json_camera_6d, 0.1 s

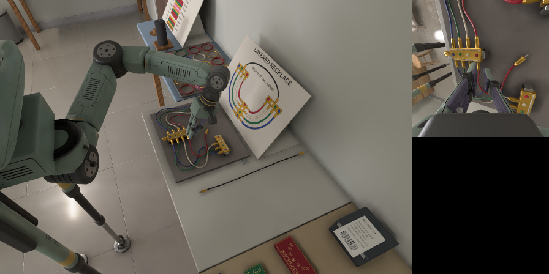R -49 -19 968, -37 70 61, 87 2 50, 14. Base. Camera 1593, -2 -64 -77
{"arm": {"position": [-0.049, -0.019, 0.968], "rotation": [-0.334, -0.717, 0.612, 0.866, 0.024, 0.500], "gripper": 0.014}, "base": [0.000, 0.000, 0.000]}

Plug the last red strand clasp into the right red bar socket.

{"arm": {"position": [-0.031, -0.042, 0.966], "rotation": [-0.130, -0.754, 0.644, 0.956, 0.078, 0.284], "gripper": 0.023}, "base": [0.000, 0.000, 0.000]}
